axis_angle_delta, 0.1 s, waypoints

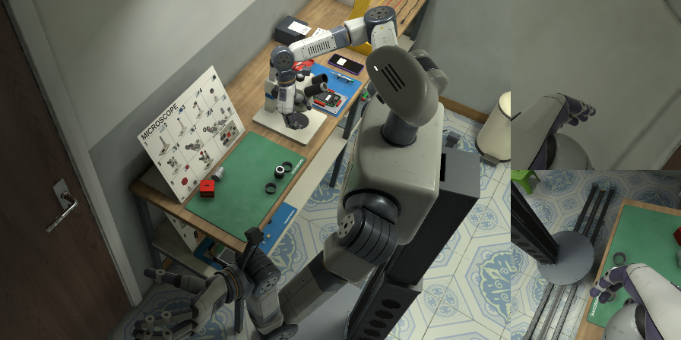R 302 -384 1044, -59 -26 -77, 23 86 -46, 57, tips 15 11 124, 23 83 126, 6 83 126, -10 40 66, -21 39 60. L 416 523 1480, 95 27 17, 32 -88 -35, 96, tips 15 12 123, 21 -106 124, 4 -106 125, -13 -107 122, -28 -104 102. Base. Camera 187 784 2241, 14 -59 -79, -96 -27 4

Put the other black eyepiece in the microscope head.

right position: 0.9 2.3 -1.4; rotation: 0.19 -0.20 -0.96 18.9; gripper: 5.7; thumb: 0.0 -0.1 0.0; index: 0.0 0.1 0.0; middle: 0.0 0.0 0.0; ring: 0.0 0.0 0.0; little: 0.0 0.1 0.0
left position: 0.0 0.0 -0.1
base: 0.0 0.0 0.0
